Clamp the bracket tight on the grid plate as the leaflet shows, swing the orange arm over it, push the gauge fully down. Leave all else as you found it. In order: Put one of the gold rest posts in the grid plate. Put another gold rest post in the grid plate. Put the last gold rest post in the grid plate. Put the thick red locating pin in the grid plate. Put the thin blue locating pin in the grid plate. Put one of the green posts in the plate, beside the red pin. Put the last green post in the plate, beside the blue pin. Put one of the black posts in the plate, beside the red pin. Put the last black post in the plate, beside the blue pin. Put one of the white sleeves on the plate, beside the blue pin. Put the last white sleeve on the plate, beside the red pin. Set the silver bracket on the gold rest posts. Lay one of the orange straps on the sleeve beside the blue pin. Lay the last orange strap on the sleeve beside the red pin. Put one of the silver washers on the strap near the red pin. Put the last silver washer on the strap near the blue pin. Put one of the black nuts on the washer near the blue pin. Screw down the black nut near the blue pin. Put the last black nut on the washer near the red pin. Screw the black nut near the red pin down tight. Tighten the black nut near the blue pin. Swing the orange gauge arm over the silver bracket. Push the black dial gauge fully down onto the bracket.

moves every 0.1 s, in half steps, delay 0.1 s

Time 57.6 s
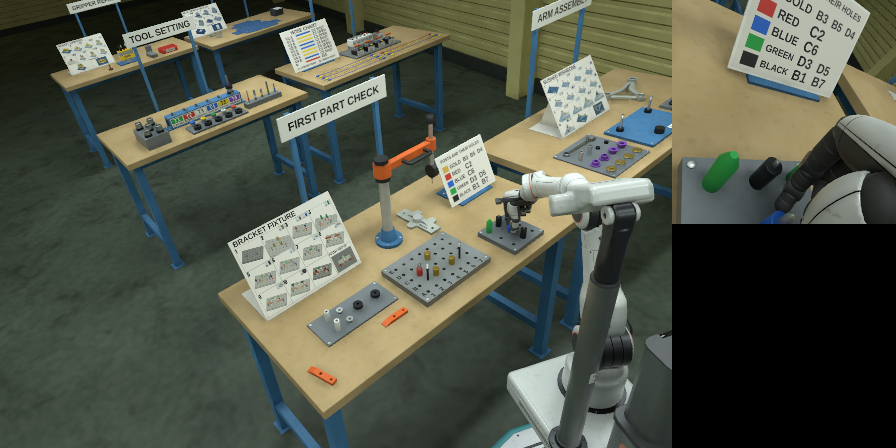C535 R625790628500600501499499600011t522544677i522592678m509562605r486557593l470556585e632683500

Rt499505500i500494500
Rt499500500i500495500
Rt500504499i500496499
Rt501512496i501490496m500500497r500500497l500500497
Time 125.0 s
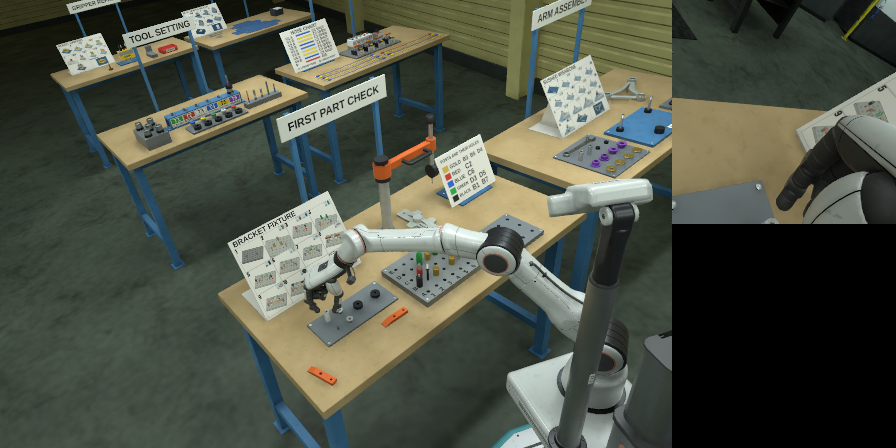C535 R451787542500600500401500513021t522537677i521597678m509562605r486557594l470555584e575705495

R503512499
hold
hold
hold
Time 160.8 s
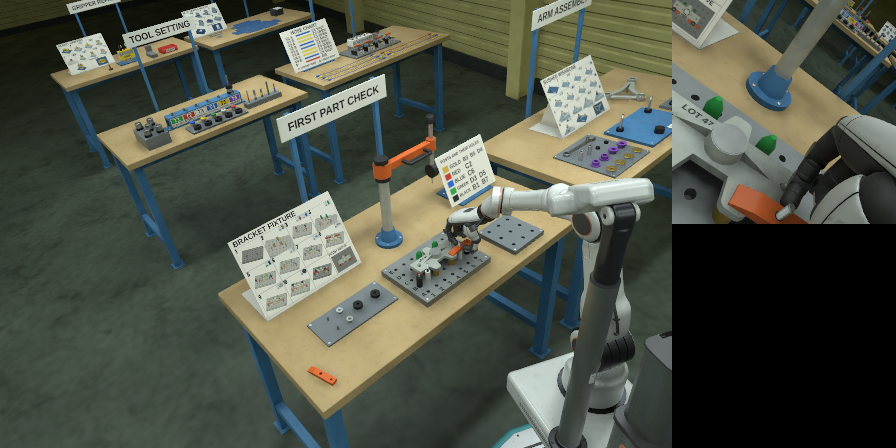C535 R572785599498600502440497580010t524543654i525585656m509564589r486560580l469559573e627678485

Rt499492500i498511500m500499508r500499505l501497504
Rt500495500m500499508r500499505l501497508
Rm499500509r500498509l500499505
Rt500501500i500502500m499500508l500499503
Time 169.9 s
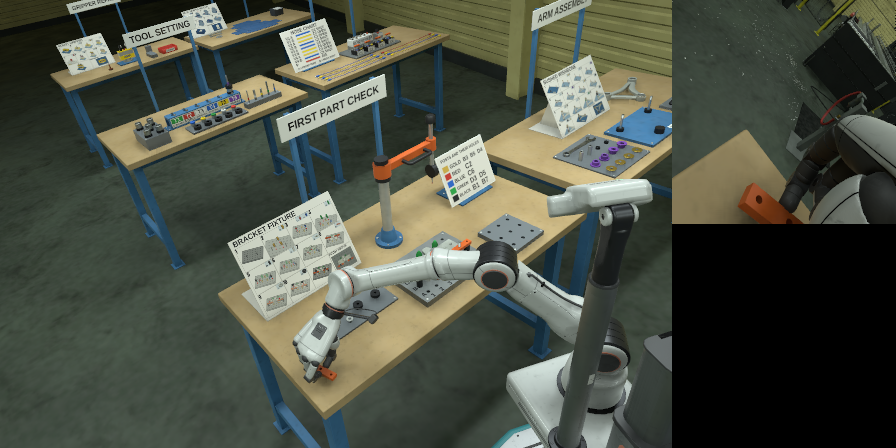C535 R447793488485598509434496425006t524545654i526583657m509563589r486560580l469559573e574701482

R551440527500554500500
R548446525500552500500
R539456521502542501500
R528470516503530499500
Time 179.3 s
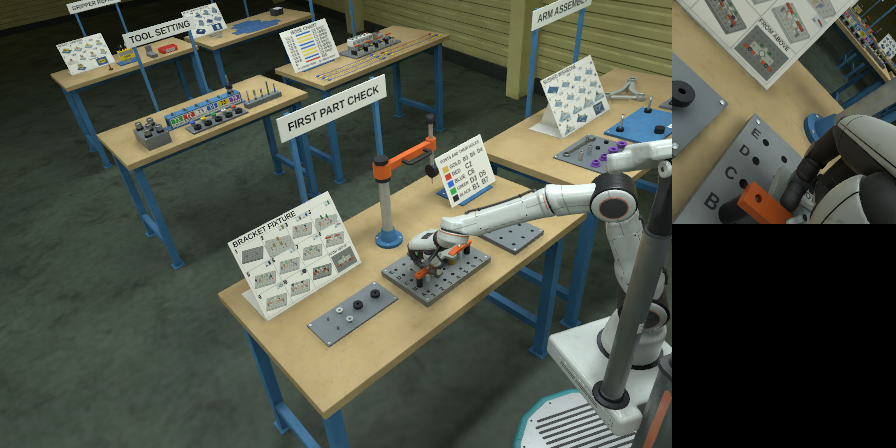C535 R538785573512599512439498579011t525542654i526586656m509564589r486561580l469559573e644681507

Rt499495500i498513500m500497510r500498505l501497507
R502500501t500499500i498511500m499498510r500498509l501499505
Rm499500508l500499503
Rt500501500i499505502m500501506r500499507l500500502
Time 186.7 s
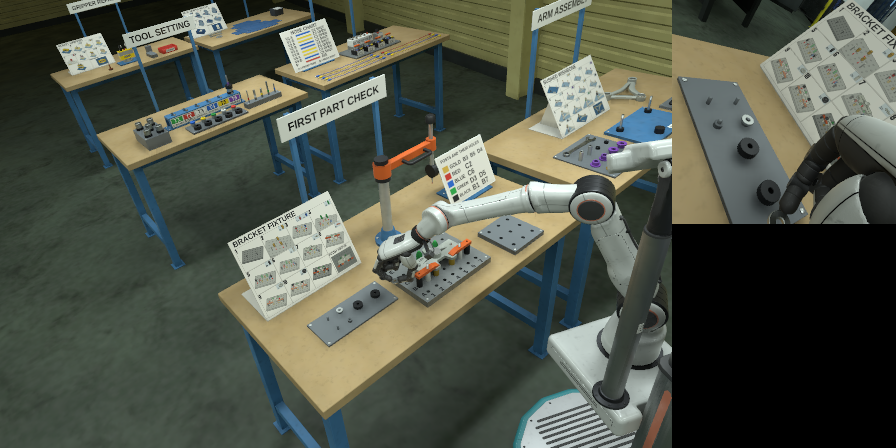C535 R514779562495600501403495525007t524545655i525583657m509564589r486560580l469559573e639685513

R592474545
R590474544
R577480538
R558486528
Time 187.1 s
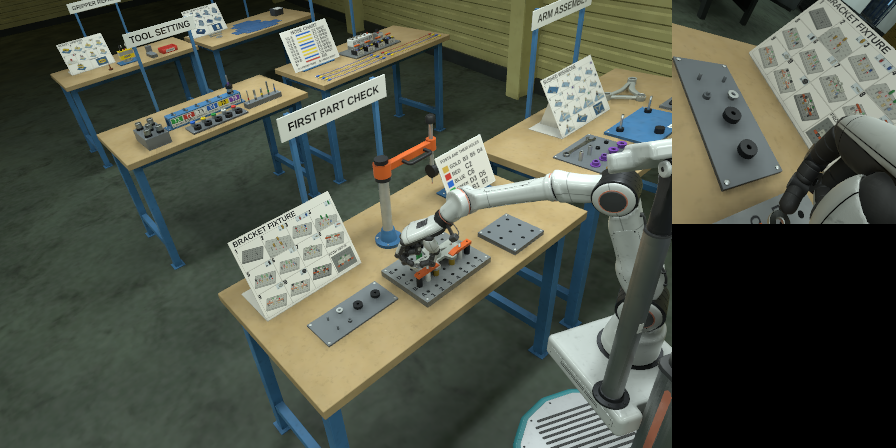C535 R531775570495600501403495525007t524545655i525583657m509564589r486560580l469559573e649681512

R538496518
R522502511
R512504503
R504504500
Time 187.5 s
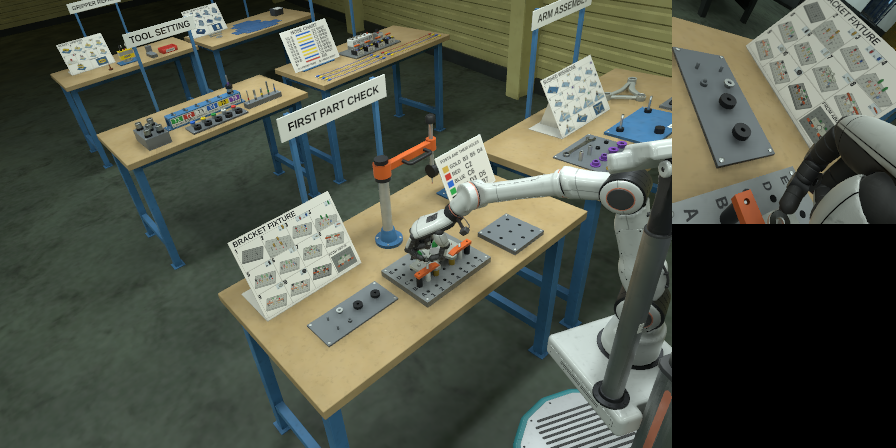C535 R538774574496600501403496525007t524545655i525583657m509564589r486560580l469559573e653679511

hold
R502500501501500498500
hold
hold
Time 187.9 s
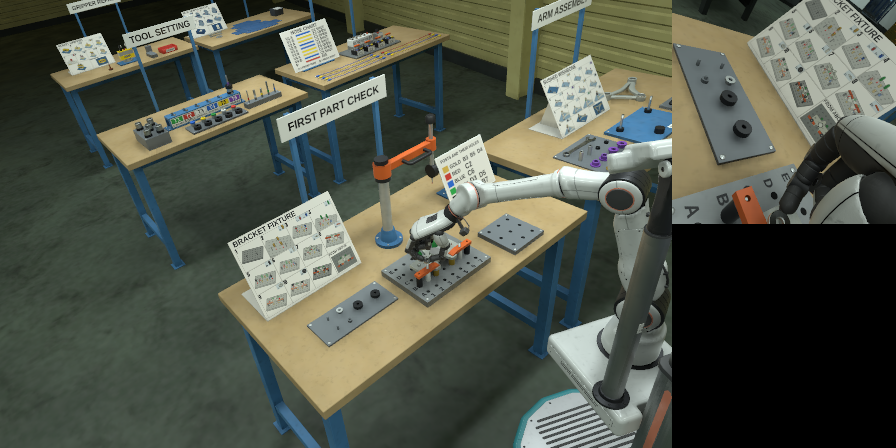C535 R538775574497600501403497525007t524545655i525583657m509564589r486560580l469559573e653680511

hold
R502500496
R502504496
R503506499
R503508499
R503508499
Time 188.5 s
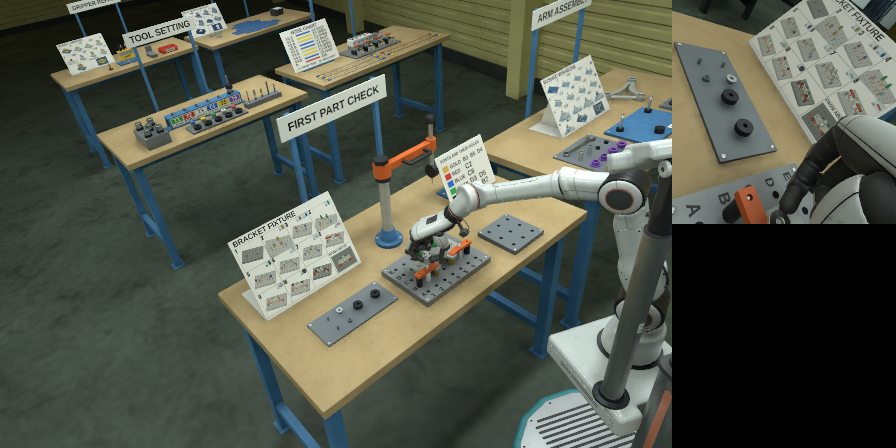C535 R538776574497600501403497525007t524545655i525583657m509564589r486560580l469559573e652680511

R503508499
R503508499
R503510499
R501510498
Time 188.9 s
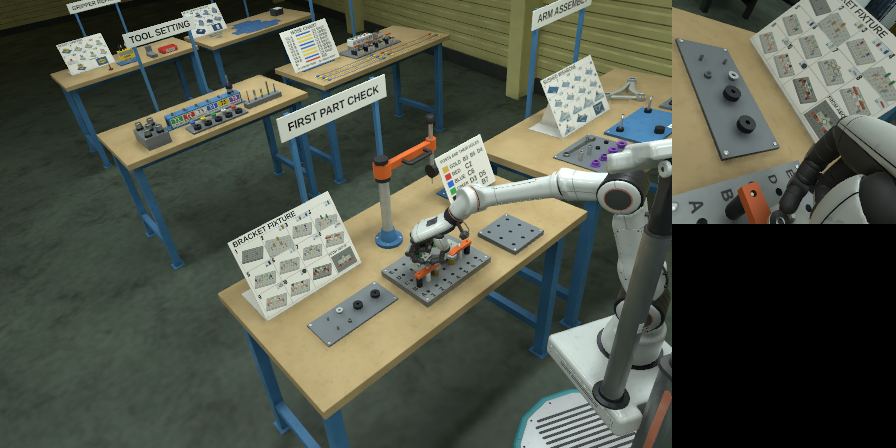C535 R538778574497600501403497525007t524545655i525583657m509564589r486560580l469559573e652680512

R500508500
R502508501
R503510499
R503510499
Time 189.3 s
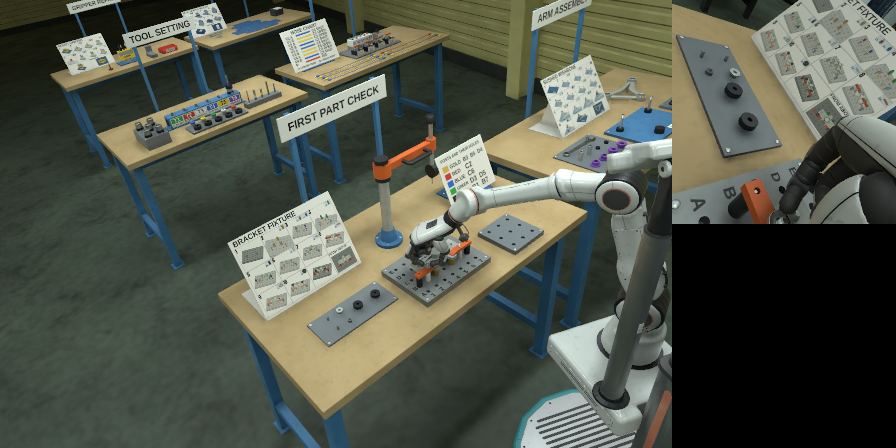C535 R538781574497600501403497525007t524545655i525583657m509564589r486560580l469559573e651680512

R503508499
R503504499
hold
hold
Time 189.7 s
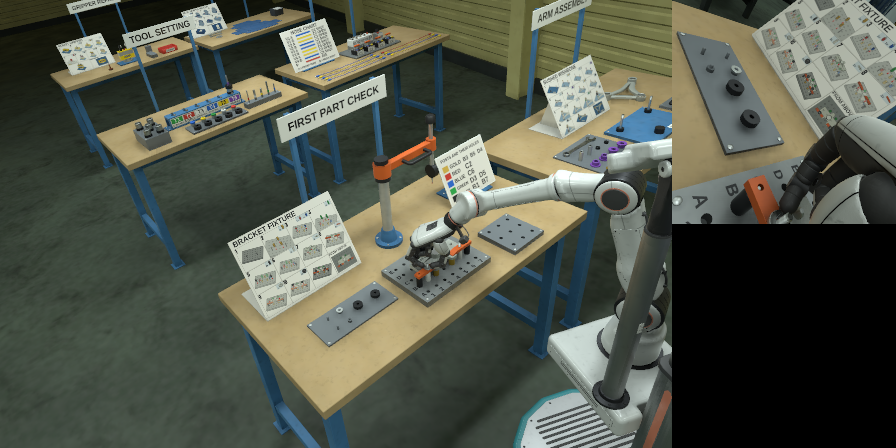C535 R538782574497600501403497525007t524545655i525583657m509564589r486560580l469559573e651680512

R503500499t501503499i501497499
R503496499t501500500i500499500
Rt500499500i500501500
R501494498t500498500i500502500
R494476495t500497500i500503500
R479462492500502500500t500494500i499509500m500498506r500498505l500500503
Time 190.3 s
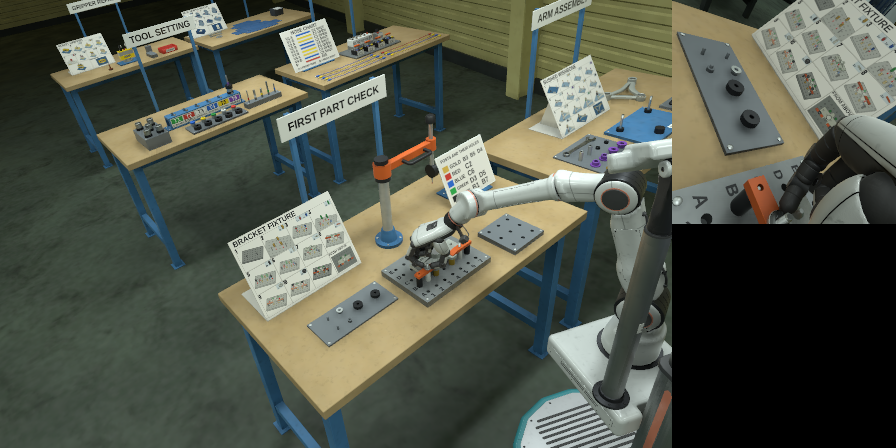C535 R538782574497600501403497525008t525545655i525583657m509564589r486560580l469559573e651680512

R446474483500506500500t499492500i498511499m500497510l501497507
R414502471500510500500t499495500m500497511r500496507l500498505
R398520468500510500500t499499500m499500509r500499508l501497507
R396522467501510503500t500501500i500501500m499501506l501499506
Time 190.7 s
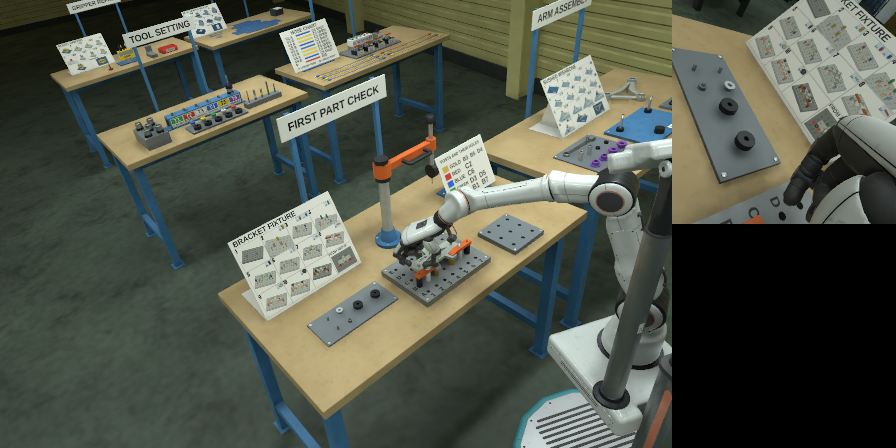C535 R524779569498600501405498530020t524537655i524595656m509561600r486557587l469557579e641684514

R396522467501510503500r500501505l501498504
R397522465501510503500m500500502r500500503l501500502
R397522465503510504500
R397522465502510505500
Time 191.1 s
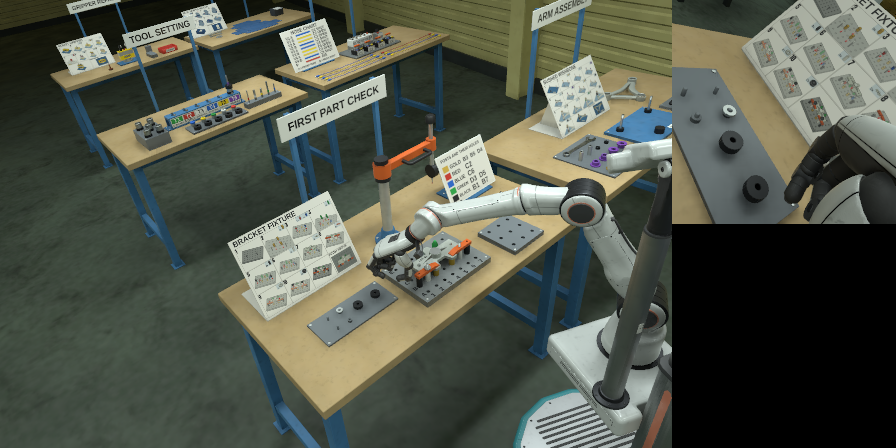C535 R504783563499600500407498536019t524538655i524596656m508562604r486557593l470555584e629690516

R396522467500510504500
R396524467501512503500
R400524467503510504500
R402522468502510505500
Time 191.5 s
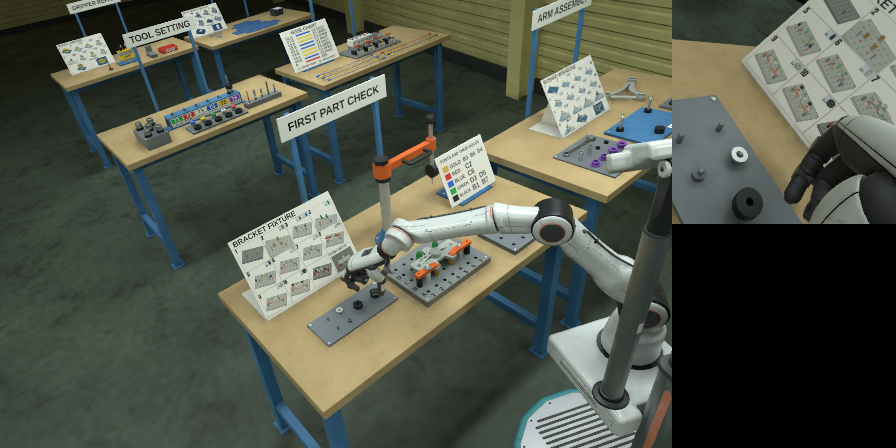C535 R481789556499600501410499543019t524538655i524596656m509562605r486557594l470556584e611704516

R415522474502508505500
R434522479503506504500
R460522487501504503500
R483522494
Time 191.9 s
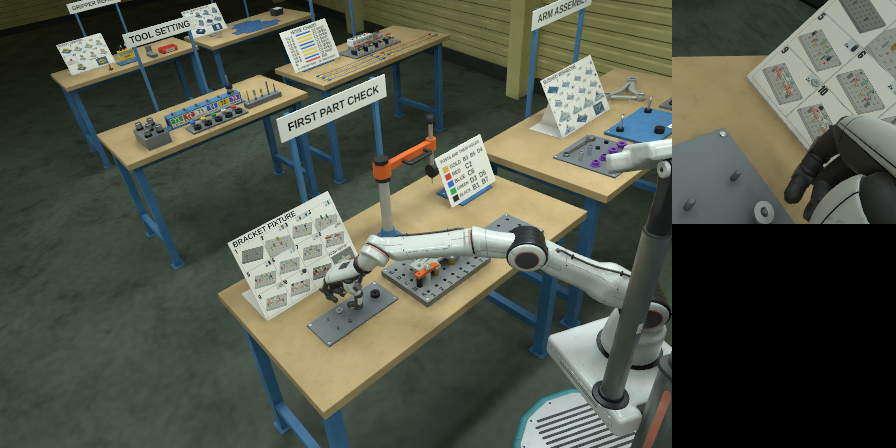C535 R463794551498600502413498549019t524538655i524596656m509562605r486557594l470556584e597723514

R497514501
hold
R503498499
hold
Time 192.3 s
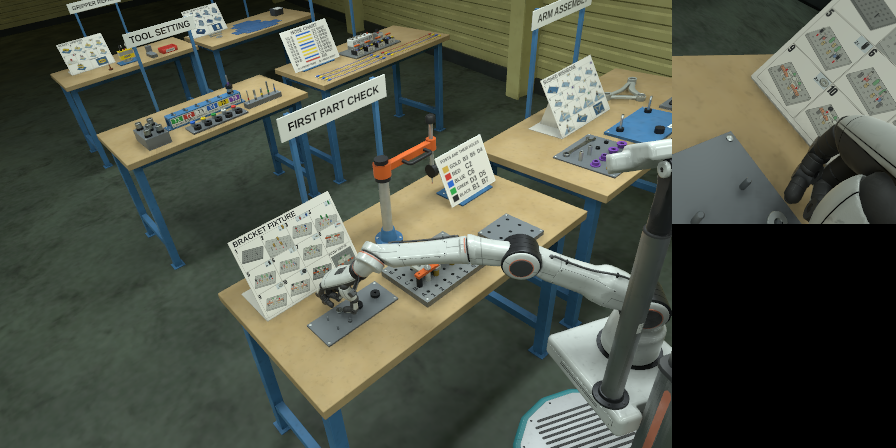C535 R460798550497600502413497549019t524538655i524596656m509562605r486557594l470556584e595727514

hold
R501502498
R501506498
R504506497
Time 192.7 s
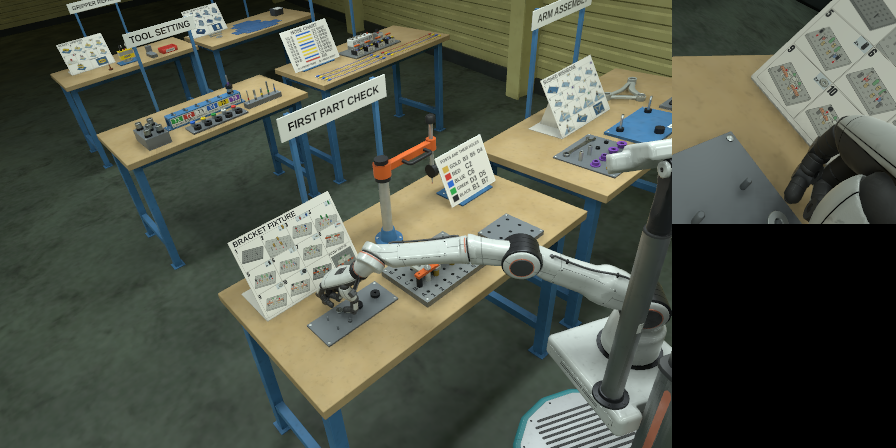C535 R460798550497600502413497549019t524538655i524596656m509562605r486557594l470556584e595727514

hold
R503496499501502503500
hold
R503498499500500500500
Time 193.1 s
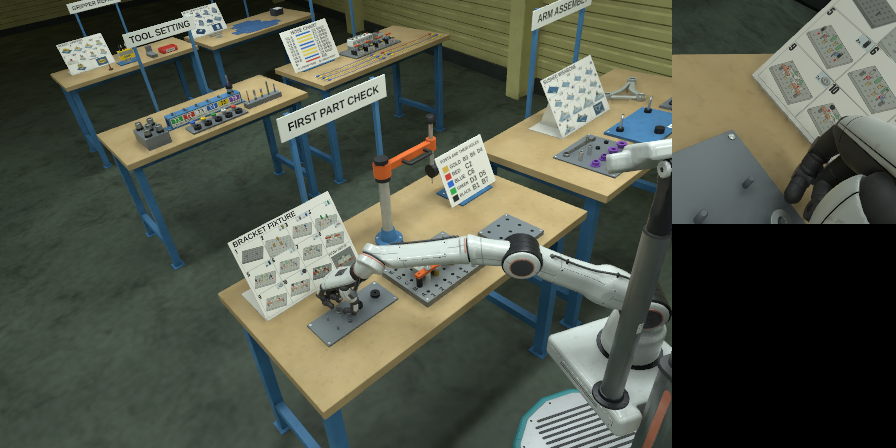C535 R460799550496600502413496550019t524538655i524596656m509562605r486557594l470556584e595726514

hold
hold
Rt500502500i500498500
Rt500505500i500495500
hold
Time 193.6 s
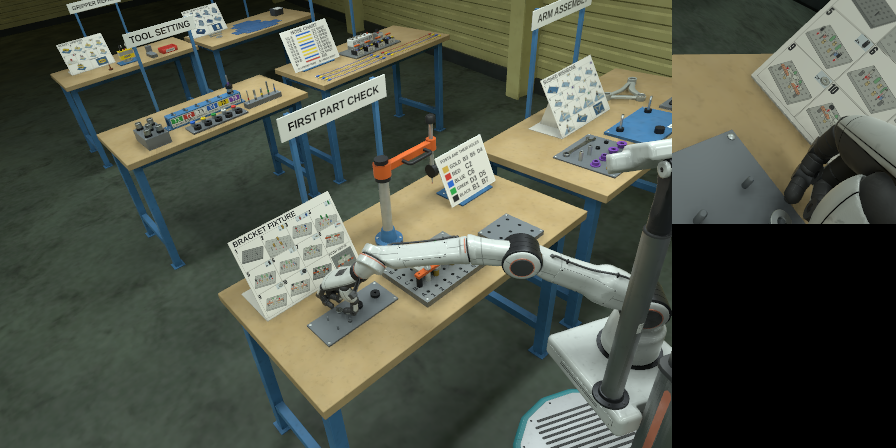C535 R460799550497600502413496550017t524540655i524594656m509562605r486557594l470556584e595726514

Ri500495500
Rt500502500i500495500
Ri500495500
Rt500502500i501495500
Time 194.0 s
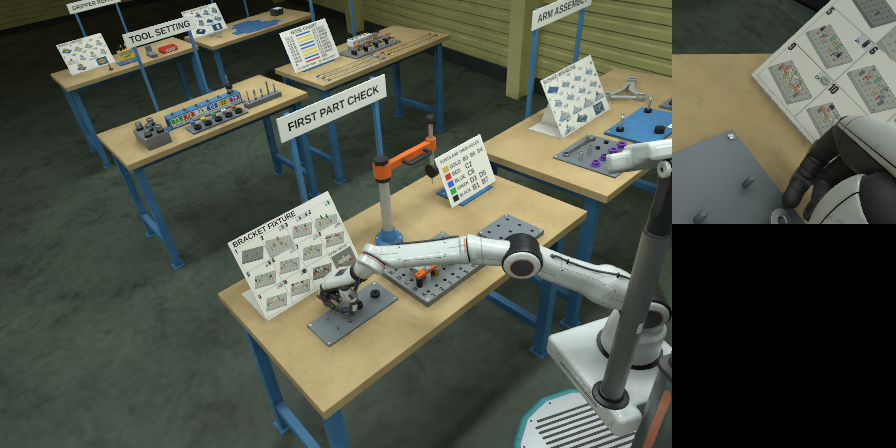C535 R460799550497600502413496550010t524543655i525588657m509561605r486557594l470556584e595726514

Rt500498500i501495500
Ri501495500
Ri500495500
Ri500494500
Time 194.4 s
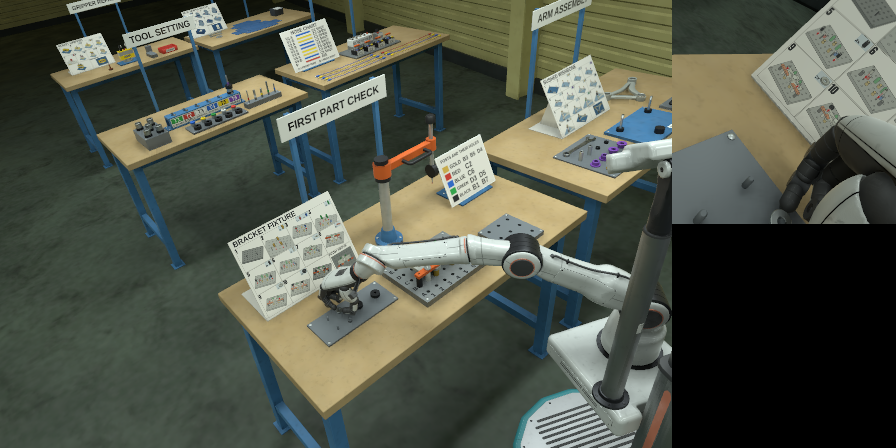C535 R460799550497600502413496550009t524542655i526584657m509561605r486557594l470556584e595726514

Rt500503499i500499499
Rt501506499i501498498m500500499r500500499l500500499
Rt501507498i501496497m500500495r500500496l500500496
Rl501500496
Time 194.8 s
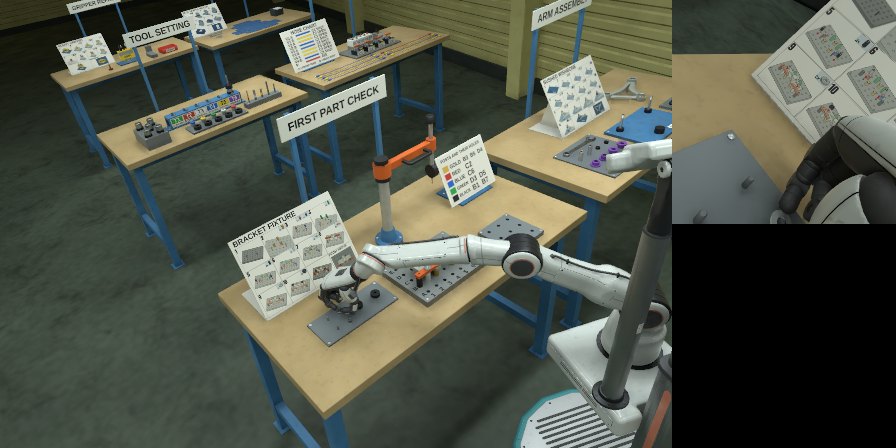C535 R460799550497600502413496550007t524543655i526582657m509562604r486557593l470556584e595727514

Rm500500495r500500496l501501496
Rt500504499m500500496r500500496l501501496
Rm500500496r500500496
Rm500500496r500501496l500501497
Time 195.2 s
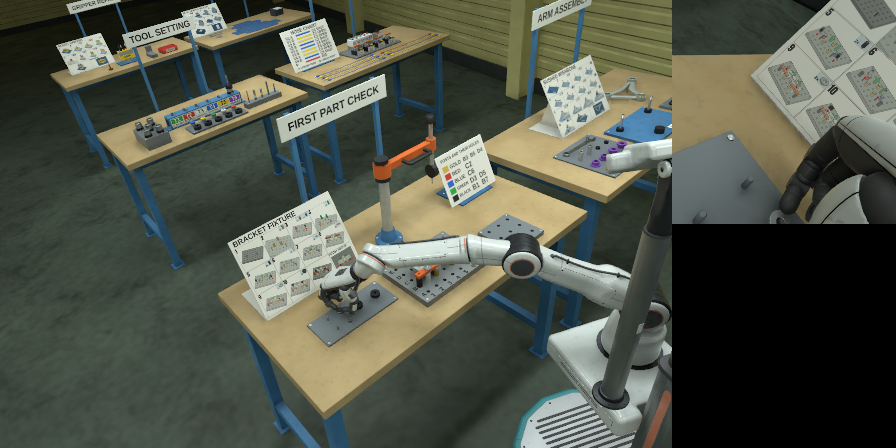C535 R460799550496600502413496550006t524544654i526582656m509562597r486557587l470557578e595726514

R503500499
R503496499m500501497r499502498l500501498
R503490499
R503484499
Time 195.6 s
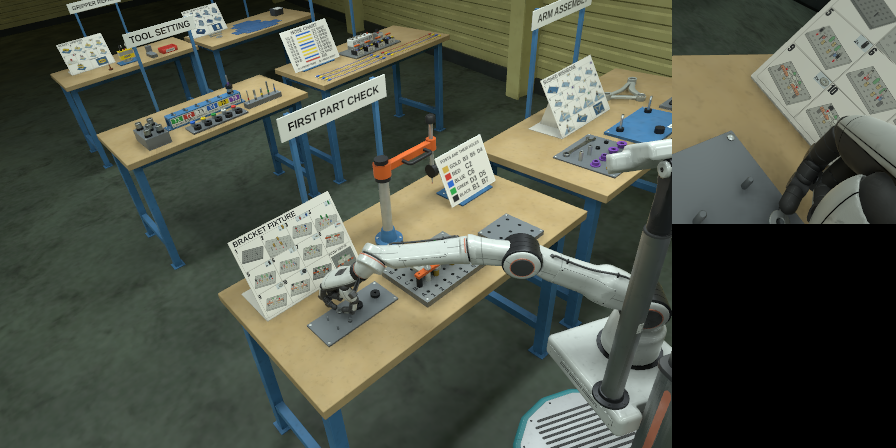C535 R460798550497600502413496550006t524544655i526582656m509562593r486558584l470558575e595726514

R503476499501500503500t500505498m500501498r500502498l500501499
R503460499
R504442500m500501497r500501497l500501498
R514422503i501495498r499501497
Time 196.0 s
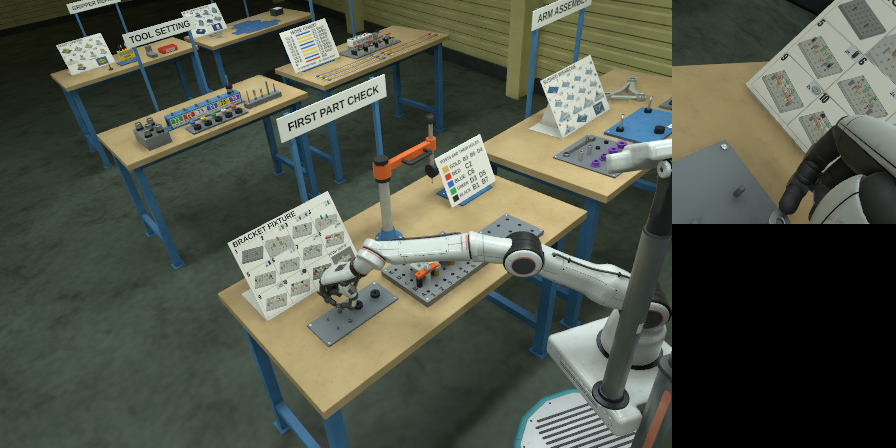C535 R460792550495600502413495550007t524545655i526582657m509563591r486560582l469559574e596725514

R531412510
R552430521
R568464529
R582486533
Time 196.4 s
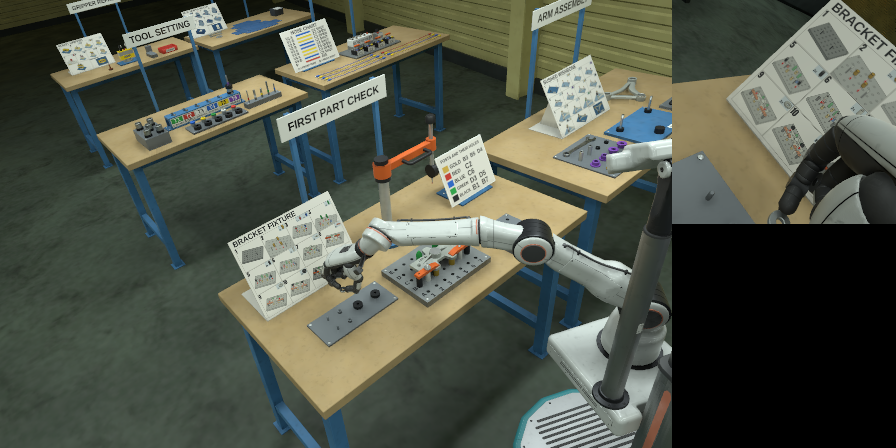C535 R468777554495600502413495550007t524545655i526582657m509564590r485561580l469559573e602715514

R593490538
R600492542499500497500
R603494544
R603494544
